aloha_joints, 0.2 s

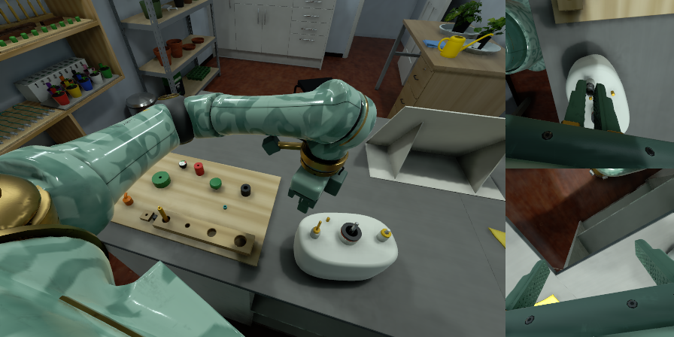R joints 87 78 -90 144 -132 104 -146, 305 -290 189, 0 0 -100, 0 100 0, 110. L joints 79 29 -70 117 131 -138 47, 404 98 226, 1 2 -100, 100 1 1, 11. Torso joints 312. Base. Head 35 47. Camera 142 45 597, 55 39 -74, 57 -82 0
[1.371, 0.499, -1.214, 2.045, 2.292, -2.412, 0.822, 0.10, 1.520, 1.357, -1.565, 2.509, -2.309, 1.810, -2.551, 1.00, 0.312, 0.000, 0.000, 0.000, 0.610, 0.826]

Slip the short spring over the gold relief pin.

[1.360, 0.397, -1.231, 1.952, 2.229, -2.385, 0.838, 0.00, 1.518, 1.354, -1.566, 2.507, -2.310, 1.808, -2.549, 1.00, 0.313, 0.000, 0.000, 0.000, 0.610, 0.825]
